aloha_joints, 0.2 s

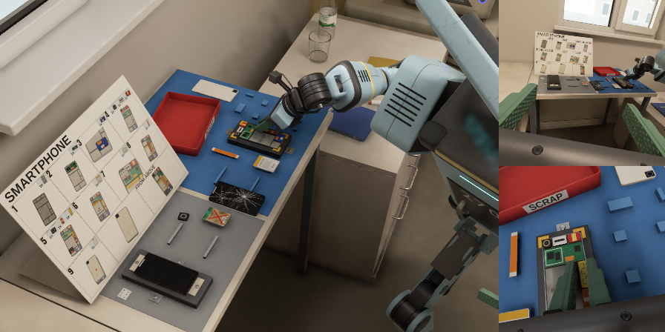R joints -27 28 66 139 -147 79 54, 191 -636 38, 28 -59 -76, -91 -42 -1, 14. L joints 54 29 -2 135 -81 68 -29, 411 107 252, 17 -98 -7, -98 -16 -9, 110. Torso joints 316. Base. Camera 986 257 1081, -45 -54 -71, -76 65 -1
[0.946, 0.502, -0.031, 2.349, -1.415, 1.193, -0.512, 1.00, -0.473, 0.483, 1.143, 2.424, -2.564, 1.370, 0.939, 0.13, 0.316, 0.000, 0.000, 0.000]

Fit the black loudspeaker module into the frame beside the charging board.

[0.946, 0.502, -0.031, 2.349, -1.415, 1.193, -0.512, 1.00, -0.479, 0.488, 1.154, 2.428, -2.555, 1.374, 0.943, 0.13, 0.315, 0.000, 0.000, 0.000]
